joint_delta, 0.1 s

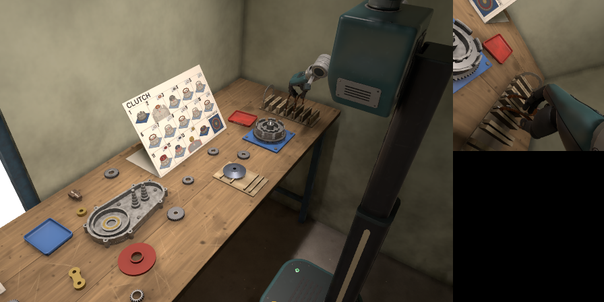R joints -24 37 14 110 17 -54 0, 394 -445 125, 0 -38 -93, 100 1 -1, 16, tips 15 32 124, 23 62 125, 6 62 125, -10 41 66, -22 39 59. Torso joints 899. Base. Camera -135 881 861, 45 -65 -61, -81 -58 2

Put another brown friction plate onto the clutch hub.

R503495495490494510499501t500500500i500500500m500500500r500500500l500499500
